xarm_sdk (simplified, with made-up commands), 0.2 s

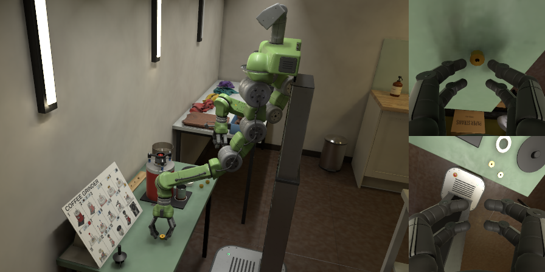R 259 -71 1020, 0 0 -100, 42 -91 0, 20, tips 19 -18 131, 18 18 130, -18 18 130, -18 -18 130. L 397 411 759, -5 27 -96, -98 -18 1, 32, tips 19 24 146, 18 -24 147, -18 -24 146, -18 23 147. Base. Camera -53 1595 1811, 21 -89 -40, -96 -26 7
right.set_servo_cartesian([258.6, -70.5, 1019.5, -179.8, -0.2, 24.9])
right.set_gripper_position(137)
right.move_thumb(18.7, -18.3, 130.6)
right.move_index(18.4, 18.1, 130.4)
right.move_middle(-18.4, 17.9, 130.4)
right.move_ring(-18.4, -18.1, 130.2)
left.set_servo_cartesian([396.7, 410.8, 758.5, 179.7, 16.0, -79.9])
left.set_gripper_position(213)
left.move_thumb(18.5, 23.6, 146.3)
left.move_index(18.4, -24.0, 146.6)
left.move_middle(-18.4, -24.0, 146.3)
left.move_ring(-18.4, 23.4, 146.5)
base.move(0.0, 0.0, 0.0)

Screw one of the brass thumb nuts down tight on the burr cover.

right.set_servo_cartesian([259.0, -70.3, 1019.4, -179.8, -0.1, 24.9])
right.set_gripper_position(136)
right.move_thumb(18.7, -18.4, 130.6)
right.move_index(18.4, 18.2, 130.3)
right.move_middle(-18.4, 18.2, 130.0)
right.move_ring(-18.4, -18.2, 130.1)
left.set_servo_cartesian([396.9, 410.7, 743.4, 179.8, 16.0, -79.9])
left.set_gripper_position(184)
left.move_thumb(18.5, 21.1, 145.7)
left.move_index(18.4, -19.2, 145.6)
left.move_middle(-18.4, -19.9, 145.3)
left.move_ring(-18.4, 19.8, 145.4)
base.move(-0.2, 0.0, 0.0)
